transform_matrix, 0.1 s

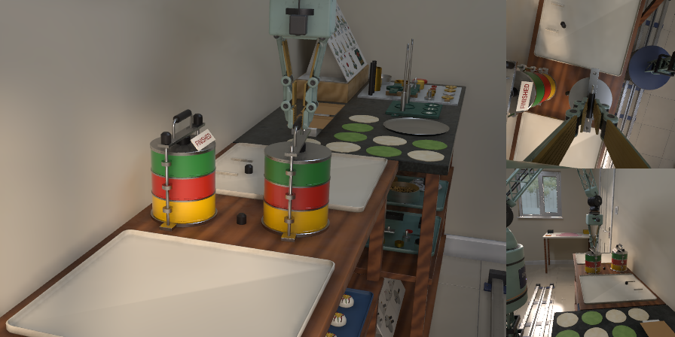R 607 335 234, 0 0 -100, -99 -10 0, 14. Camera 265 1656 573, 30 -90 -31, -95 -32 2
matrix: 0.105 -0.995 0.000 0.607 -0.995 -0.105 -0.004 0.335 0.004 0.001 -1.000 0.234; gripper: 0.014

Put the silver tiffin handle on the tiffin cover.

matrix: 0.105 -0.995 0.000 0.607 -0.994 -0.105 -0.004 0.335 0.004 0.001 -1.000 0.235; gripper: 0.027
